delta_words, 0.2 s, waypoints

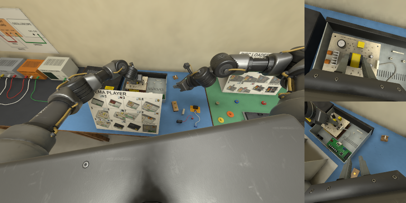R 157 527 406, -40 82 41, 71 0 70, 22. L -123 643 539, 5 88 46, 99 0 -10, 37. Base. Camera 702, 0 88 48, 100 0 0

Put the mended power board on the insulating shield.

R right 0 L left 1 down 8 near 1 tipnear 1 close 37 B500500500
